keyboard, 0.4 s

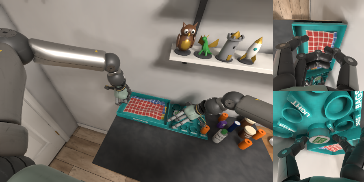R 266 610 427, -36 85 39, -74 0 -67, 65, tips 0 -38 145, 23 100 131, 0 44 147, -23 101 130. L -68 536 489, 10 95 29, 30 -31 90, 0, tips 0 22 137, 23 -32 146, 0 20 110, -23 20 110. Base. Camera 651, 0 69 72, 100 0 0

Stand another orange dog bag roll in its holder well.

R> r25 s3 z2 thumb 0 -5 0 index 0 2 -2 middle 0 -3 0 ring 0 1 -1
